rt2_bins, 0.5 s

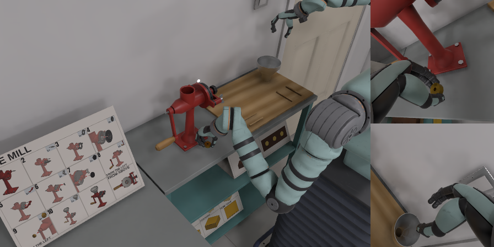R 542 -208 1111, 10 0 -100, 98 16 10, 44, tips 12 11 104, 20 68 105, 5 67 105. L 415 293 874, 0 -16 -99, -87 -49 8, 17, tips 13 -24 104, 20 -54 105, 6 -54 106. Base. Camera -228 931 1779, 58 -47 -67, -63 -77 0

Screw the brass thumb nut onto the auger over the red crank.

0 128 128 128 128 128 128 116 128 128 128 128 128 128 128 128 128 140 155 157 61 129 130 247 128 128 128 128 128 128 128 128 128 128 128 128
